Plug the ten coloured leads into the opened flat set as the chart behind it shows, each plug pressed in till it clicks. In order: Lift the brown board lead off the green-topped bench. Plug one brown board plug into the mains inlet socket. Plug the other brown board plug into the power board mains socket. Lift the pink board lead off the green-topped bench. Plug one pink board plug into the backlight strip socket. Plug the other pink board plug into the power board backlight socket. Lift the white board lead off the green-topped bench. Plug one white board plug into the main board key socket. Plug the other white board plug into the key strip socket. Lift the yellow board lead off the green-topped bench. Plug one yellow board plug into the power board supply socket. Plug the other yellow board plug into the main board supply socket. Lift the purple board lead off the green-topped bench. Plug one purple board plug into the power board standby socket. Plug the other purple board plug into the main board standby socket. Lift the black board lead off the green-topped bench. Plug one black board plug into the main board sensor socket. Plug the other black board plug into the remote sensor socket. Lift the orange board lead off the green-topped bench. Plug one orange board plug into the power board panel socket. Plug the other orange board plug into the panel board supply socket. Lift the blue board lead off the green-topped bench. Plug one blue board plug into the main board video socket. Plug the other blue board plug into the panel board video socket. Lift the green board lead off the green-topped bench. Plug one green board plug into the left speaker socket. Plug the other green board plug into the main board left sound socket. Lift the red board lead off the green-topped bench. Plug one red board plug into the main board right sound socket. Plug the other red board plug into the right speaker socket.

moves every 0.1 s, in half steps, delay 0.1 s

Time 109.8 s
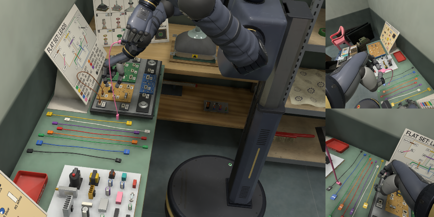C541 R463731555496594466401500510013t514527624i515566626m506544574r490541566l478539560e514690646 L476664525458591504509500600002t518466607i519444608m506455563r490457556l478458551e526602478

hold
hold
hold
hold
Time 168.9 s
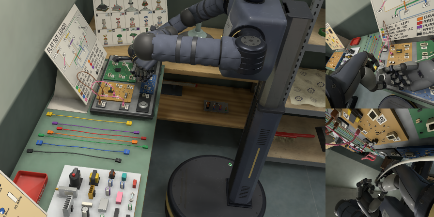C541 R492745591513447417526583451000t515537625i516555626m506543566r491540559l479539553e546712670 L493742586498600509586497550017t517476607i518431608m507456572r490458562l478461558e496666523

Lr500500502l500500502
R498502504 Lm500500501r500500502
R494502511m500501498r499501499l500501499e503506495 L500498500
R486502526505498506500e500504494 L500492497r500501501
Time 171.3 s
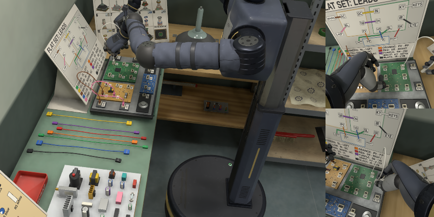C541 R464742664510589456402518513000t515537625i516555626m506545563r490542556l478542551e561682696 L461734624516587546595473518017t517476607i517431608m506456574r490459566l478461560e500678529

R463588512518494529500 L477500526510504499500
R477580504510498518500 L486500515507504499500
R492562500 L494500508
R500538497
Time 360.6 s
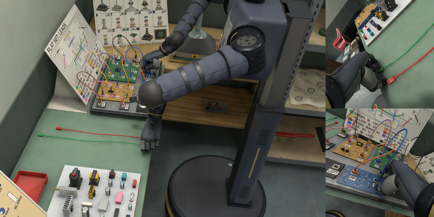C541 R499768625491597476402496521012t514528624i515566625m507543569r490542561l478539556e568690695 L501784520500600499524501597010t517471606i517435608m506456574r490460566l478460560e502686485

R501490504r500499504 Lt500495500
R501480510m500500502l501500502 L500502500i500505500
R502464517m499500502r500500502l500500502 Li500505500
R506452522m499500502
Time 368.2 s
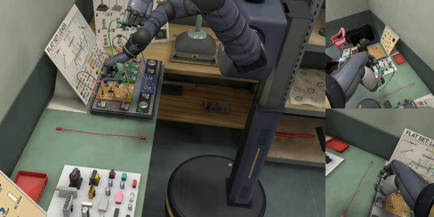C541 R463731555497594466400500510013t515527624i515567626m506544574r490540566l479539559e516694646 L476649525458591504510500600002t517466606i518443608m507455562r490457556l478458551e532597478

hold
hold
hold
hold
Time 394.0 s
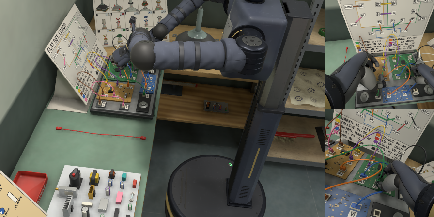C541 R480766636491596472401495516000t514538624i516555625m507545563r490542556l478542551e564689694 L473734599519584550595471512014t517474606i517433608m507456574r490460566l479461559e495661502

hold
hold
R501510501t502518493i503483493r500501500 L505500485496492498500t500498500i500501500
R503514503t503522492i504480491 L513500467492482497500t500495498i501505498m500500498r500500498l500499499
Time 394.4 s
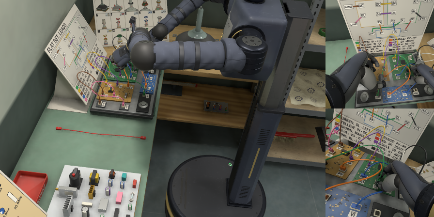C541 R480766636491596472401495516000t515538624i517555625m507545563r490543556l478542551e564689694 L474734598518585550594471515013t517473606i517433608m507456574r490460566l479461559e495661501

R503516503i504479491 L523500445486470496500t500498499i500502499m499500500r500499500l500499500
R501520504t503521492i504479491 L531500424482460495500t500495498i501505498m500500498r500499498l500499499
R501522504t503521491 L536500411478452493500t500501501i500500501m500500501r500500501l501500501
R501518501 L539500403474448491500t500497500i500504500m500500499r500500499l501500499
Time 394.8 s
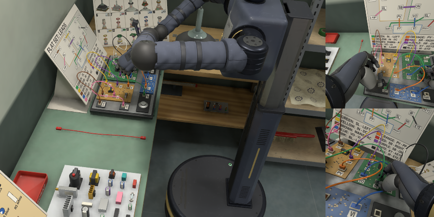C541 R480768636490596472401495516000t515538624i517555625m507545563r490543556l478542551e564690694 L480734582508590543585471544007t517469605i518437606m506456573r490459565l479460559e495658497

R501512501 L539502400471446491500t500502502i499498502m500500502r500500501l500501501
R501506501 L539504400474446491500t500502501r500500501e503488492
L538516404474448491500
R500506500 L536532409474450491500i500499500
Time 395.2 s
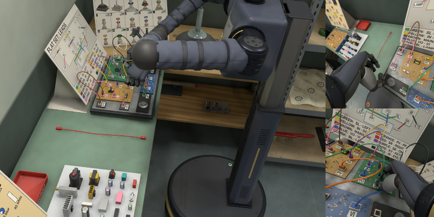C541 R480768636491596472401495517000t515539624i517555626m507545563r490543556l478542551e565690694 L488735560499597526559479578009t517471606i517436608m506456574r490460566l478461559e496656494

L534554415476454492500
L531574421478456493500
L528586424479458495500
L525592429481462493500
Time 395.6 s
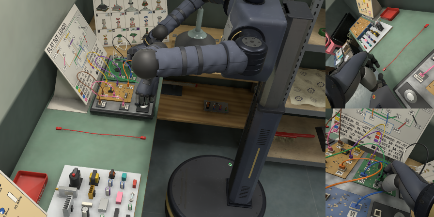C541 R480767636491596472401495517000t515539624i517555626m507545563r490543556l478542551e564690694 L495750542498600510528491596010t517471606i518435608m506456574r490460566l478461559e497666492

L522598440485468495500
L518600454489474497500
L510586475493486498500
L503564492
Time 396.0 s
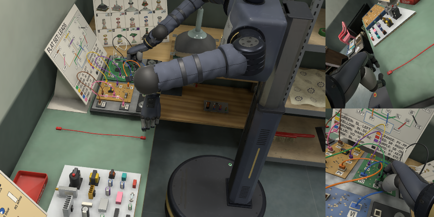C541 R480767636491596472402495517000t515539624i517555626m507545563r490543556l478542551e564690694 L499771531500600501510500600010t517471606i518435608m506456574r490460566l478461560e499679492

L500540500
L499522501
hold
hold
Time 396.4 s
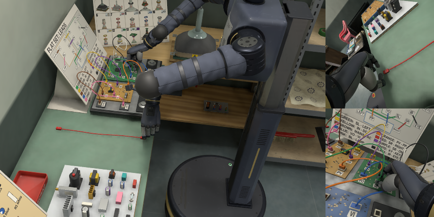C541 R480767636491596472401495517000t515539624i517555626m507545563r490543556l478542551e564690694 L499777531500600500510500600010t517471606i518435608m506456574r490460566l478461560e499683493

hold
hold
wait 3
Rt502519493i503481492m500500501r500500501l500500501 L496514501499502499500
Rt501507497i501492496m500498503r500499502l501498502 L493526501499504499500
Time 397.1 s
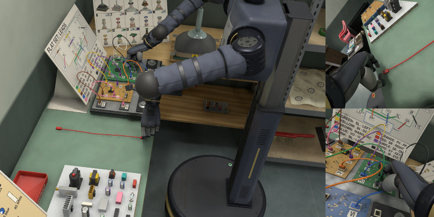C541 R480767636491596472401495517000t515539624i516555626m507545563r490543556l478542551e564690694 L499777531500600500510500599010t517471606i518435608m506456574r490460566l478461560e499684494

Rt500494500i499505499m500500506r500499505l501497505 L496530501
Rt500490500i499510500m500499506r500498505l500499504 L499530501
Rt500490501i498511501m500500504l500499503 L500522500
Ri499507501r500500502l500500502 L500512500
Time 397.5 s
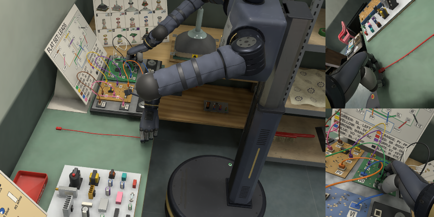C541 R480768636491596472401496517009t515530624i515564625m507543570r490541562l478539556e564690694 L498783531501600500511500599010t517471606i518435608m506456574r490460566l478461560e500687496

Rt501498500i500501500m499500502r500500502 L500506500
Rr500500502l501500502
Rm500500502r500500502
Rm500500502r500500502l500500502
R501498501t500499500i500501500m500500502 Lt500496500i500504500
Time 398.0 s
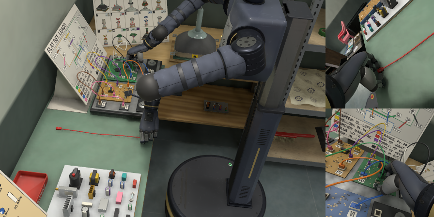C541 R480768636491596472401496517011t515528624i515566625m506543572r490541565l479539559e564690694 L498784531500600500512500599010t517471606i518435608m506456574r490460566l478461560e500688496

R501490504m500500502l500500501 Lt500495500i500505500
R501480510r500499501 L500502500
R502464517 Li500505500
R504448523
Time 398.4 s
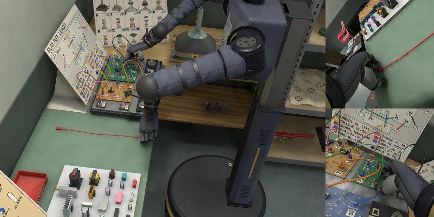C541 R480764638491596472401495517013t515527624i515567625m506543574r490540566l478539560e566687696 L498784531500600500512500599003t517466606i518440607m506456574r490460566l478461560e500688496

R506438524e519452518 Lt500498500i500504501
R507432523e518448517 Lt500501499i500501499
R507430523 Lt501498498i501502498m500500498r500500498l501499498
R509430522 Lt501495497i501505497m500500497r500500497
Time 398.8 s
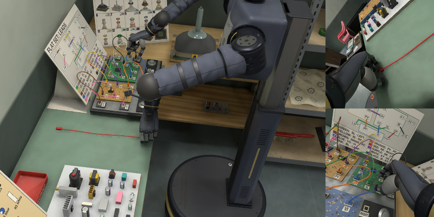C541 R482750643491596472402495517013t515527624i515567625m506543574r490540566l478539560e571677699 L498784531500600500511500599002t517467606i519442607m506456574r490460565l478461559e501687496

R508432517 Li501504498m500500497r500500497l501499497
R505438509 Lt500495498i500505498m500500497r500500497
R502448496 Li501506498m500500497r500500497l500500498
R499458484 Lm500500497r500500497l500500498
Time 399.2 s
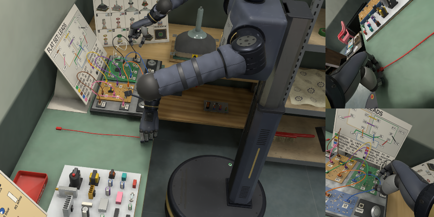C541 R483736645491596472402495517013t515527624i515567625m506543574r490540566l478539560e575671701 L498784531500600500512500599001t518466606i518442607m507456570r490460562l479460556e501687496

R495470470499500499500 L500498500m500500497r500500497l500500498
R490480456499498499500 L500496500
R485488441499498499500 L500492500m500500497r500499497l500499498
R484494434499498499500 L500486500
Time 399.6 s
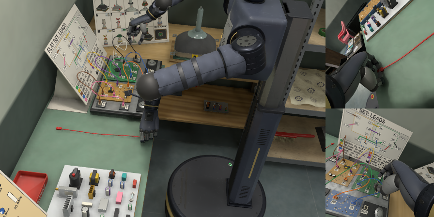C541 R481731636492596472401496516013t515527624i515567625m506543574r490540566l478539560e569673700 L498783531500600500512500599001t518466606i519443607m507456566r490459558l478460553e500687496

R484498428 L499480499m500500497l500499498
R483500427497498500500 L500474500
R483500427e439524471 L500464500m500499498r500499499l500499499
R483500427499498499500 L500450500
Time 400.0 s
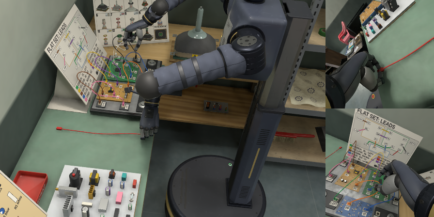C541 R478731621493595470401497515013t515527624i515567625m506543574r490540566l478539560e557679695 L498777531500600500512500599001t518466606i519443608m507456563r490459557l478459551e499683494

R483500427 L503428500501500504500
R483500427 L504408499501500507500
R484498425499498501500 L506396497500500508500
R484498425497498500500 L507392499501498510500
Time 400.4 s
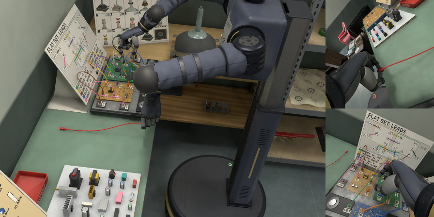C541 R474731605494595469401498513013t515527624i515567625m506543574r490540566l478539560e544685686 L499759531496600501512500599002t518466606i519443608m507455563r490458556l478458551e498672489

R484500428499498499500 L506388500501498510500e495418491
R484500428499498499500 L506388500501498510500e497396503
R483500427 L506388500501498510500e503386506
R483500427499498501500 L506388500500500508500e511394501
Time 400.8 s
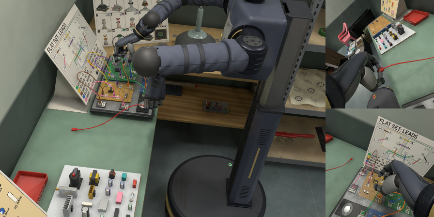C541 R470731589495595468401499512013t515527624i515567625m506543574r490540566l478539560e532690674 L500734531487599502510499599002t518466606i519443608m507455563r490458556l478458551e498651488

R486500427497498500500e455510444 L504390499500500508500e520392501
R484500428 L501390499501498510500e531384502
R483500427499498499500 L493392501501498510500e540390499
R485500430 L481394503499500511500e543410491
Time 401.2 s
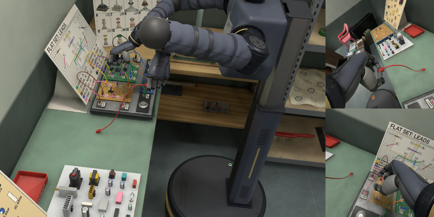C541 R466731573497594467401500511013t515527624i515567625m506543574r490540566l478539560e523692662 L499710531480598502510500600002t518466606i519443608m507455563r490458556l478458551e504627488

R487500444499498501500 L467398502501500513500e549414491
R490500458 L457400503502500514500e549426489
R494500476 L453402505502500514500e550432490
R498500489 L450402504501500513500e550438496
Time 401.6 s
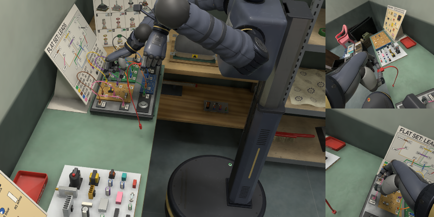C541 R464731563497594466400500510013t515527624i515567625m506543574r490540566l478539560e519693653 L491688532470595504510499599002t518466606i519443608m507455563r490458556l478458551e515610485

L449402506501500516500e544452495
R500500500 L452406506501500516500e536466495
L460422503501500513500e537464505
L469444501501500510500e532466509
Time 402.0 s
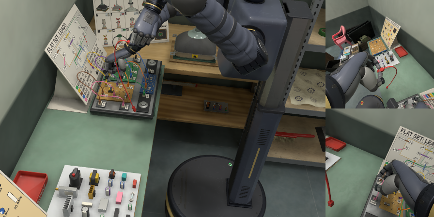C541 R464731562496594466400500510013t515527624i515567625m506543574r490540566l478539560e519693653 L480668533461592504510500600002t518466606i519443608m507455563r490458556l478458551e524601485

L482464500e518480505
L490480501500500503500
L496492501
hold
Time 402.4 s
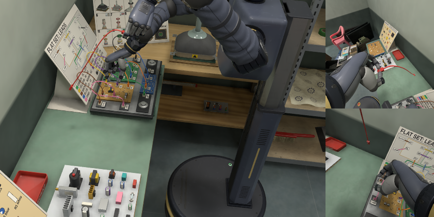C541 R464731563496594466400500510013t515527624i515567625m506543574r490540566l478539560e519693653 L477663533458591504510500599002t518466606i519443608m507455563r490458556l478458551e526598485

hold
hold
hold
hold
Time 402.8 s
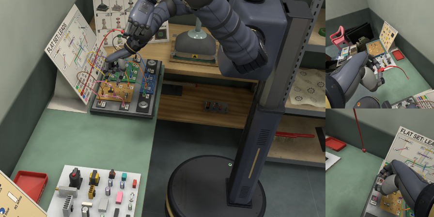C541 R464731563496594466400500510013t515527624i515567625m506543574r490540566l478539560e519693653 L477663533458591504510500599002t518466606i519443608m507455563r490458556l478458551e526598486

hold
L501500499
hold
hold
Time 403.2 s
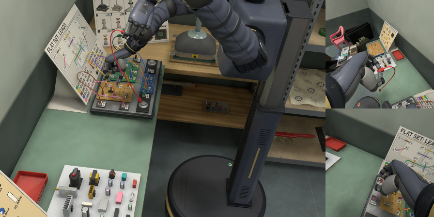C541 R464731563496594466400500510013t515527624i515567625m506543574r490540566l478539560e519693653 L477663533458591504510500599002t517466606i519443608m507455563r490458556l478458551e526598485

hold
hold
Lt502495498r499499499
hold
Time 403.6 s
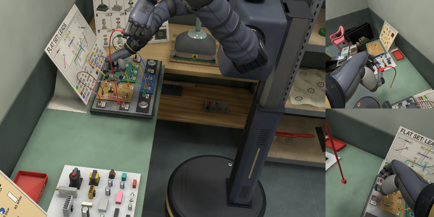C541 R464731563496594466400500510013t515527624i515567625m506543574r490540566l478539560e519693653 L477663533458591504510500599002t518466606i519443608m507455563r490458556l478458551e526598485

hold
hold
hold
hold
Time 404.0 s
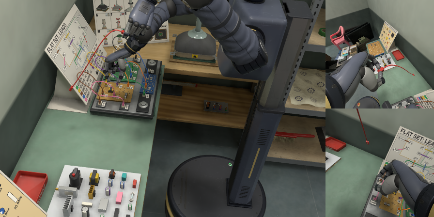C541 R464731563496594466400500510013t515527624i515567625m506543574r490540566l478539560e519693653 L477663533458591504510500599002t519466606i519443607m507455563r489457556l478458551e526598485

hold
hold
hold
hold
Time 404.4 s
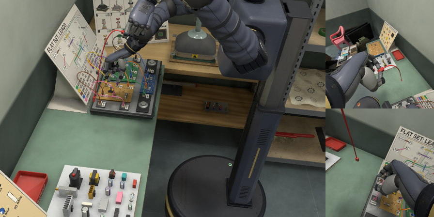C541 R464731563496594466400500510013t515527624i515567625m506543574r490540566l478539560e519693653 L477663533458591504510500599002t519466606i519443607m507455563r489457556l478458551e526598485

hold
hold
hold
hold
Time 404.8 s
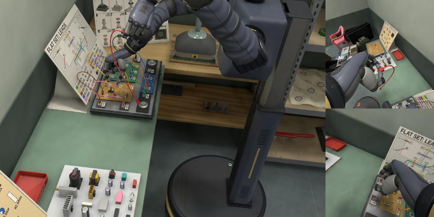C541 R464731563496594466400500510013t515527624i515567625m506543574r490540566l478539560e519693653 L477663533458591504510500599002t519466606i519443607m507455563r489457556l478458551e526598485

hold
hold
hold
hold
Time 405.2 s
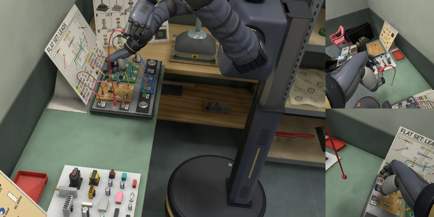C541 R464731563496594466400500510013t515527624i515567625m506543574r490540566l478539560e519693653 L477663533458591504510500599002t519466606i519443607m507455563r489457556l478458551e526598485

Lt500495498i501506496
hold
hold
hold
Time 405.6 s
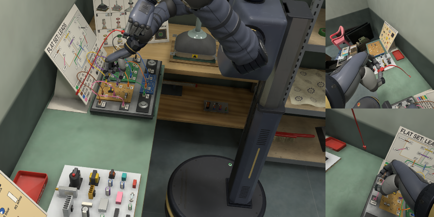C541 R464731563496594466400500510013t515527624i515567625m506543574r490540566l478539560e519693653 L477663533458591504510500599002t519466606i519443607m507455563r489457556l478458551e526598485

hold
hold
hold
hold
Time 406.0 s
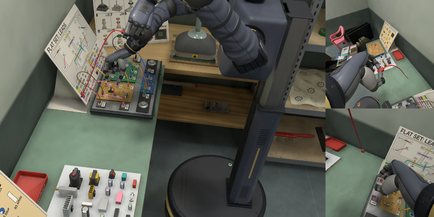C541 R464731563496594466400500510013t515527624i515567625m506543574r490540566l478539560e519693653 L477663533458591504510500599002t519466606i519443607m507455563r489457556l478458551e526598485

hold
hold
hold
hold
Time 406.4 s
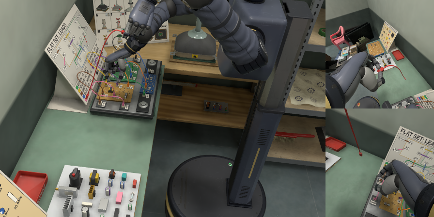C541 R464731563496594466400500510013t515527624i515567625m506543574r490540566l478539560e519693653 L477663533458591504510500599002t519466606i519443607m507455563r489457556l478458551e526598485

hold
hold
hold
hold
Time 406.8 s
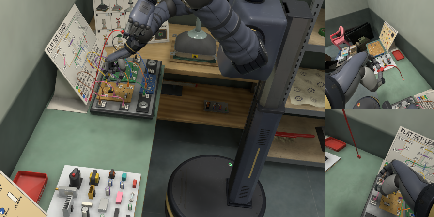C541 R464731563496594466400500510013t515527624i515567625m506543574r490540566l478539560e519693653 L477663533458591504510500599002t519466606i519443607m507455563r489457556l478458551e526598485

hold
hold
hold
hold
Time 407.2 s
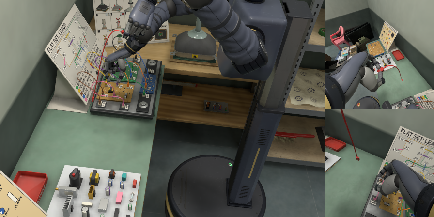C541 R464731563496594466400500510013t515527624i515567625m506543574r490540566l478539560e519693653 L477663533458591504510500599002t519466606i519443607m507455563r489457556l478458551e526598485

hold
hold
hold
hold
